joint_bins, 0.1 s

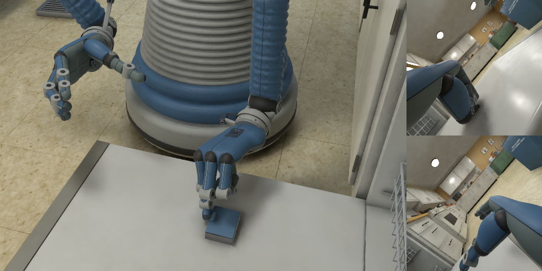R joints 45 22 40 76 -55 93 51, 530 -118 259, 61 79 -10, 79 -60 9, 154, tips 26 -17 196, 37 167 199, 7 168 200, -22 168 194. L joints 39 -9 -18 35 6 72 -13, 629 168 30, 67 4 -74, -70 38 -61, 0, tips 37 -70 129, 32 -77 199, 10 -70 120, -18 -64 107. Torso joints 102. Camera 1327 356 857, -74 -22 -64, -28 96 0

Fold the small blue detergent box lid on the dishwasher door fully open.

128 128 128 128 128 128 128 255 128 128 128 128 128 128 128 128 128 128 128 128 133 127 128 138 128 133 130 0 128 128 128 128 128 128 128 128 128 128 128 128 128
